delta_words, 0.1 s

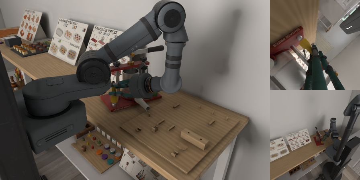R -106 440 834, -80 34 50, -54 -3 -84, 25. Base. Camera 546, 0 47 88, 100 0 0

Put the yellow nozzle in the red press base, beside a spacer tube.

R up 1 tipaway 0 close 25
